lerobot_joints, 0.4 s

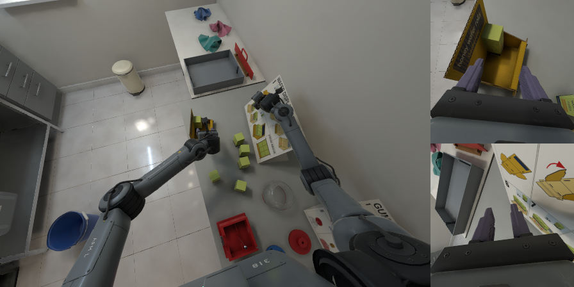R joints 24 28 -8 78 -21 -53 -90, 689 -417 949, 68 -18 -71, -66 -56 -50, 32. L joints 52 5 -82 74 -18 -68 -94, 597 -78 915, 72 -1 -70, -17 -97 -15, 68. Torso joints 667. Base. Camera 216 -18 1616, 38 -12 -92, -30 -95 0
{"right_j1.pos": 23.6, "right_j2.pos": 27.6, "right_j3.pos": -8.4, "right_j4.pos": 77.6, "right_j5.pos": -21.2, "right_j6.pos": -53.0, "right_j7.pos": -89.7, "right_grip.pos": 34, "left_j1.pos": 51.9, "left_j2.pos": 5.2, "left_j3.pos": -82.3, "left_j4.pos": 73.8, "left_j5.pos": -18.4, "left_j6.pos": -67.7, "left_j7.pos": -93.6, "left_grip.pos": 72, "t1.pos": 666.6, "forward.pos": 0.0, "left.pos": 0.0, "turn_left.pos": 0.0}

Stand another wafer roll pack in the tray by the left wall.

{"right_j1.pos": 23.6, "right_j2.pos": 27.6, "right_j3.pos": -8.4, "right_j4.pos": 77.6, "right_j5.pos": -21.2, "right_j6.pos": -53.0, "right_j7.pos": -89.7, "right_grip.pos": 34, "left_j1.pos": 45.7, "left_j2.pos": 9.6, "left_j3.pos": -86.8, "left_j4.pos": 92.8, "left_j5.pos": -14.3, "left_j6.pos": -85.6, "left_j7.pos": -83.4, "left_grip.pos": 72, "t1.pos": 666.6, "forward.pos": -0.1, "left.pos": 0.0, "turn_left.pos": 0.0}
